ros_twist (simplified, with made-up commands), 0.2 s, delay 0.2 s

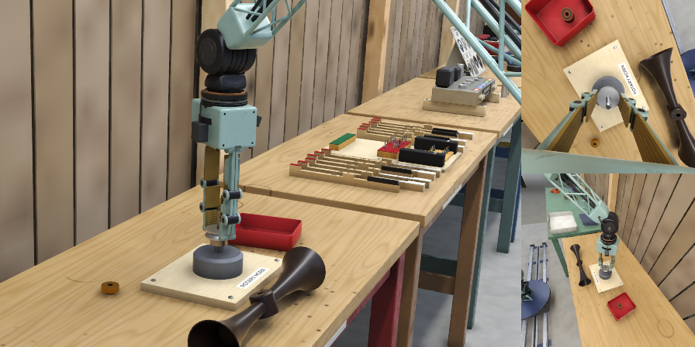R 827 -392 978, 0 0 -100, -81 59 0, 53. Camera 145 1085 1514, 36 -90 -26, -92 -39 5

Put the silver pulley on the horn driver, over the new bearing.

twist: {linear: {x: 0.000, y: 0.000, z: -0.003}, angular: {x: 0.00, y: 0.00, z: 0.00}}
gripper: {position: 0.069}
